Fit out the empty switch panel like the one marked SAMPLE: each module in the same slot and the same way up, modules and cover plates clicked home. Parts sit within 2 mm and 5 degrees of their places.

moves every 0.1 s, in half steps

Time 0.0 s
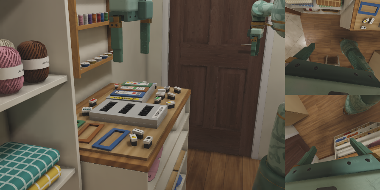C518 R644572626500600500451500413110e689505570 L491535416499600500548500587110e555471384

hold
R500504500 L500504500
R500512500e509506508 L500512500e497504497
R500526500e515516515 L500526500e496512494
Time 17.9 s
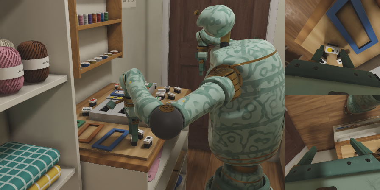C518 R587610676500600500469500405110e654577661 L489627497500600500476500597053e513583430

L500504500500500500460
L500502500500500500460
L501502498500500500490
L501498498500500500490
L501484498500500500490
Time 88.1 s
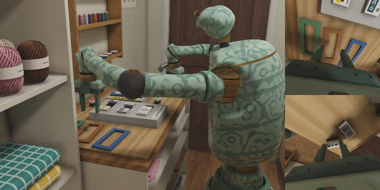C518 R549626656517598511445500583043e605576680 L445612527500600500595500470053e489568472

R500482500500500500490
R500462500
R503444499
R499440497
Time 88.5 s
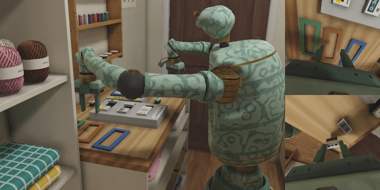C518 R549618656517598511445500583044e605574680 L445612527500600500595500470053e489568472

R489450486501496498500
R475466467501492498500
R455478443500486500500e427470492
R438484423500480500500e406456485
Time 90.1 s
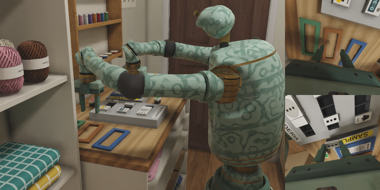C518 R489611586509598520407501537042e532565632 L444612527500600500595500470053e489568472

R456506446499486502500
R472504468499492502500
R487502485
hold
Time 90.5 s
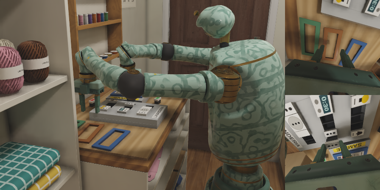C518 R484612580507598520405500532042e528567622 L444612527500600500595500470053e489568472

hold
hold
R501506503
R501514503499498502500
R502518501
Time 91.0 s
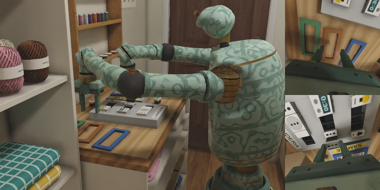C518 R484613580506598520405500532042e528569622 L444612527500600500595500470053e490568472

R502516501
R502514501
R502516501
R502520501
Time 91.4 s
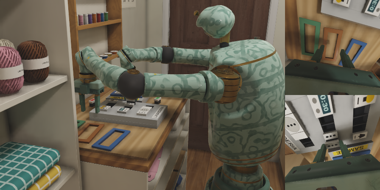C518 R484617580506598520405499531042e528572623 L444612527500600500595500470053e490568472

R502526501
R502530501
R502530501
R501530503
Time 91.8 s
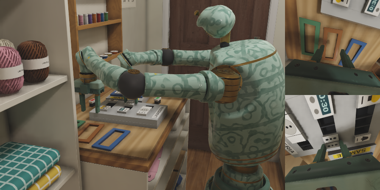C518 R484620580505598520405499531042e528575623 L445612527500600500595500470053e490568472

R501528503
R501528503500502500500
R501526503
R501516503
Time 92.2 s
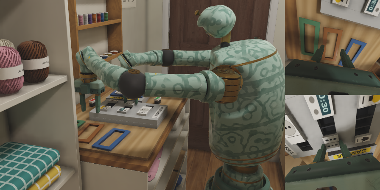C518 R484621580505598521405498531043e528575623 L445612527500600500595500470053e490568472

R502506501
R502502501
hold
hold
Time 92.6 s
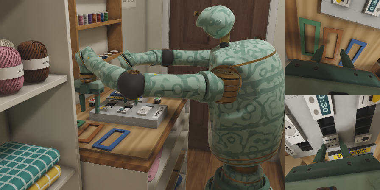C518 R484621580505598521405498531043e528575623 L444612527500600500595500470053e489568472

hold
R502500501499500497510
R502496501
R502486501
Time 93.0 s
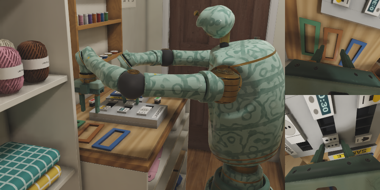C518 R484621580506598520405499531053e528575623 L444612527500600500595500470053e489568472

R504474502500502500500
R511474516499510502500
R521480533497520501500
R538484558496536500500
